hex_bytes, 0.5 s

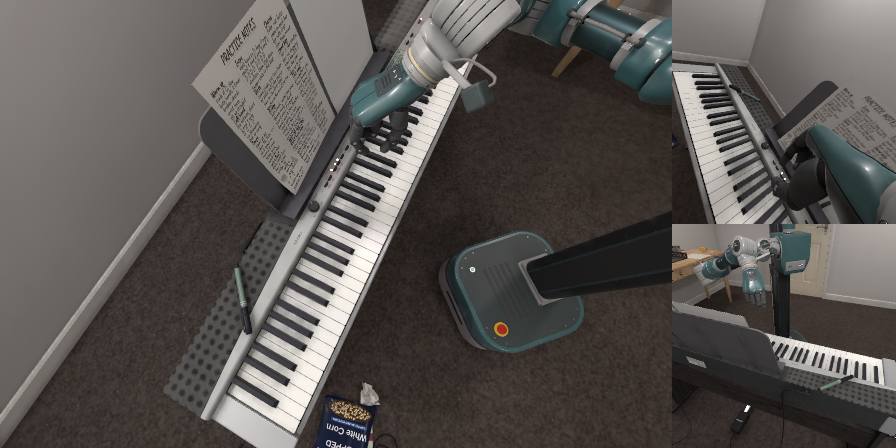R 48 446 286, 1 99 -12, -99 -1 -12, 8, tips 16 30 123, 16 63 123, 6 44 73, -10 40 65, -22 39 59. Camera 623, -4 95 32, 100 4 0

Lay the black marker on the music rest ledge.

B1DC939A37D28BA91ECC1800800800800800800800800800800800800800800800
